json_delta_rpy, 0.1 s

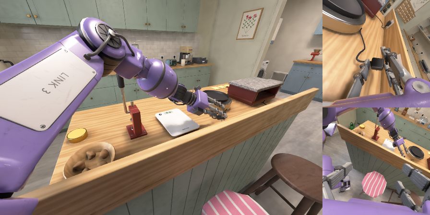R 327 -256 330, 41 66 -63, 87 -48 7, 128. L 789 -78 83, 38 -80 -47, -25 -58 78, 39. Head 19 29. Camera 213 29 390, 83 29 -48, 32 -95 0

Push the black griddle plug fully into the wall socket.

{"left": {"position": {"x": -0.1, "y": -2.9, "z": -1.1}, "rotation": {"roll": -2.6, "pitch": 2.7, "yaw": 0.3}, "grip": 0.00}}
